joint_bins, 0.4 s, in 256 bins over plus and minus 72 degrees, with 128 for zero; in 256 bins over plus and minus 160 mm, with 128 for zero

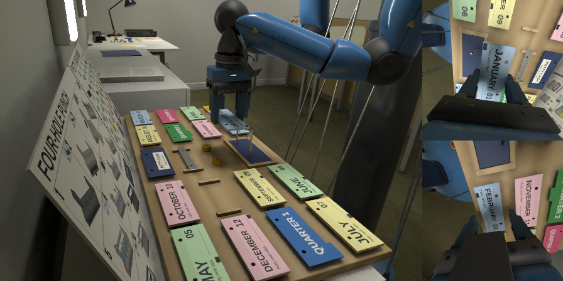R joints -12 -21 119 0 -97 -77, 296 -167 67, 0 1 -100, 100 0 0, 71. L joints -35 4 105 0 -109 -55, 387 0 124, -1 0 -100, 100 0 -1, 55. Torso joints 710. Base. Camera 667 635 372, -32 -85 -41, -94 34 3

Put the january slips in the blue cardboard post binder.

128 128 128 128 128 128 193 119 116 141 128 127 137 133 128 128 128 128
